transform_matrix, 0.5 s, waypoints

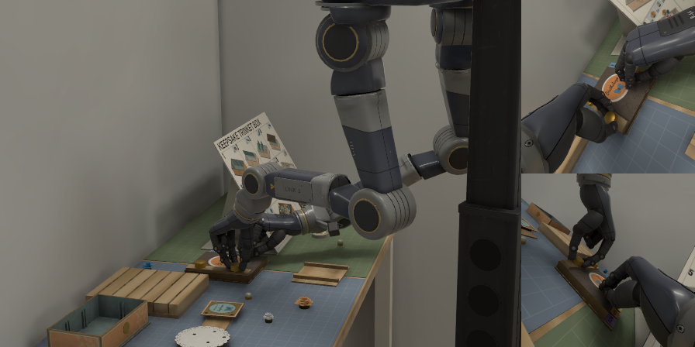R 460 40 26, 40 52 -75, 47 59 66, 0, tips 15 50 121, 25 52 126, 7 54 127, -10 41 61, -22 40 56. L 424 122 40, -1 0 -100, -98 20 1, 17, tips 16 -32 124, 24 -63 125, 6 -64 125, -10 -42 56, -22 -41 51. Base. Camera -708 1488 678, 60 -77 -24, -79 -61 -2
right matrix: -0.786 0.469 0.404 0.460 0.619 0.588 0.521 0.040 0.007 0.659 -0.752 0.026; gripper: 0.000; thumb: 0.015 0.050 0.121; index: 0.025 0.052 0.126; middle: 0.007 0.054 0.127; ring: -0.010 0.041 0.061; little: -0.022 0.040 0.056
left matrix: -0.198 -0.980 -0.009 0.424 -0.980 0.198 0.001 0.122 0.001 0.009 -1.000 0.040; gripper: 0.017; thumb: 0.016 -0.032 0.124; index: 0.024 -0.063 0.125; middle: 0.006 -0.064 0.125; ring: -0.010 -0.042 0.056; little: -0.022 -0.041 0.051
base: 0.000 0.000 0.000

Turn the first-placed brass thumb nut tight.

right matrix: -0.784 0.477 0.397 0.459 0.620 0.599 0.507 0.037 0.004 0.643 -0.765 0.017; thumb: 0.016 0.047 0.122; index: 0.023 0.045 0.124; middle: 0.006 0.046 0.123; little: -0.021 0.040 0.056
left matrix: -0.879 -0.477 -0.008 0.426 -0.477 0.879 0.003 0.125 0.005 0.007 -1.000 0.039; gripper: 0.002; thumb: 0.013 -0.044 0.120; index: 0.022 -0.056 0.123; middle: 0.006 -0.058 0.123; ring: -0.010 -0.043 0.056; little: -0.021 -0.041 0.052
